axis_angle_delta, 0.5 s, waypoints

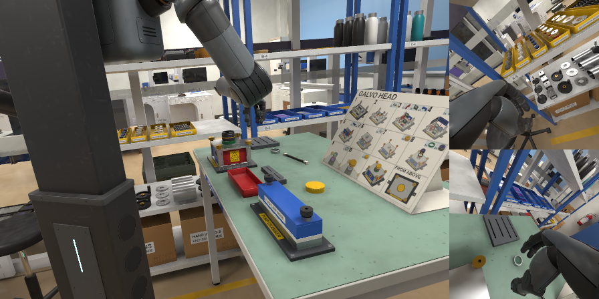R 548 -278 156, -2 -1 -100, 90 -43 -1, 54, tips 17 11 123, 27 82 125, 6 82 124, -13 40 67. L 301 375 88, 0 -1 -100, -71 -70 1, 12, tips 16 -32 123, 25 -61 124, 6 -61 125, -13 -40 67. Base. Camera -589 -522 377, 91 31 -28, 30 -95 -8

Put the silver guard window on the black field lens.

right position: 6.2 -7.1 -9.7; rotation: 0.03 0.00 1.00 26.4; gripper: 5.5; thumb: 0.0 0.0 0.0; index: 0.0 0.0 0.0; middle: 0.0 0.0 0.0; ring: 0.0 0.0 0.1
left position: 0.0 0.0 0.0; thumb: 0.0 0.0 0.0; index: 0.0 0.0 0.0; middle: 0.0 0.0 0.0; ring: 0.0 0.0 0.0
base: 0.0 0.0 0.0
